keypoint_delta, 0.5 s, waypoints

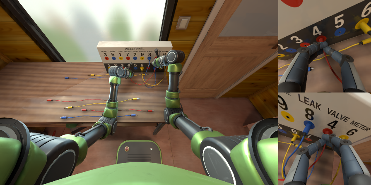R 137 465 615, 0 55 84, 89 -38 25, 0, tips 0 -3 144, 12 1 144, -12 10 147. L -86 572 615, -1 55 84, 89 38 -24, 0, tips 0 5 143, 12 -1 143, -12 -9 146. Base. Head 0 56. Camera 639, 0 83 56, 100 0 0

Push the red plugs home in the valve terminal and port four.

R500502498497497500497497500t500518489i500489494m500480490 L500499498505504498497500500t500492497i500502500m500510496 B500500500
